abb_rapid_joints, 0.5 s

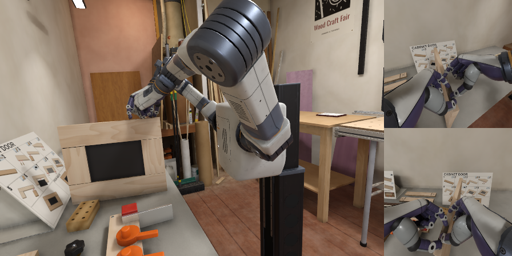R joints 143 48 -104 123 100 -52 96, 436 -36 319, 0 62 -78, 100 -1 0, 37, tips 10 12 124, 12 86 126, 6 43 75, -10 40 67, -21 39 59. L joints 140 38 -98 125 93 -54 111, 408 -28 314, 1 -62 -78, -100 0 -1, 19, tips 18 -24 124, 17 -72 125, 7 -44 71, -10 -41 63, -21 -40 57. Torso joints 599. Base. Camera 359 720 386, -15 -97 -18, -98 16 -8
T_ROB_R: MoveAbsJ [142.9,48.4,-104.4,123.5,100.4,-52.2,96.0], vmax, fine, tool0;
T_ROB_R: g_MoveTo 37.2;
T_ROB_R: Set_thumb [10.3,12.3,124.5];
T_ROB_R: Set_index [12.3,85.6,125.5];
T_ROB_R: Set_middle [6.1,43.4,74.6];
T_ROB_R: Set_ring [-9.6,40.4,66.5];
T_ROB_R: Set_little [-21.5,39.3,59.3];
T_ROB_L: MoveAbsJ [140.3,38.5,-98.0,125.2,93.4,-54.0,111.1], vmax, fine, tool0;
T_ROB_L: g_MoveTo 18.8;
T_ROB_L: Set_thumb [17.5,-23.9,123.7];
T_ROB_L: Set_index [16.6,-71.8,125.0];
T_ROB_L: Set_middle [6.5,-43.7,70.9];
T_ROB_L: Set_ring [-9.6,-41.0,63.2];
T_ROB_L: Set_little [-21.0,-39.7,57.0];
Set_torso [598.9];
Set_base [0.0,0.0,0.0];

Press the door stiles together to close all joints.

T_ROB_R: MoveAbsJ [138.2,45.6,-104.7,110.6,104.1,-52.2,83.5], vmax, fine, tool0;
T_ROB_R: g_MoveTo 31.9;
T_ROB_R: Set_thumb [15.2,14.8,124.2];
T_ROB_R: Set_index [15.2,79.0,125.6];
T_ROB_R: Set_middle [6.3,43.6,74.5];
T_ROB_R: Set_ring [-9.6,40.4,66.7];
T_ROB_R: Set_little [-21.3,39.3,59.3];
T_ROB_L: MoveAbsJ [140.5,38.2,-98.5,124.9,94.6,-54.0,110.3], vmax, fine, tool0;
T_ROB_L: g_MoveTo 24.6;
T_ROB_L: Set_thumb [15.2,-19.2,124.2];
T_ROB_L: Set_index [14.7,-74.0,125.4];
T_ROB_L: Set_middle [6.5,-43.8,72.8];
T_ROB_L: Set_ring [-9.6,-40.0,64.2];
T_ROB_L: Set_little [-20.6,-39.1,57.9];
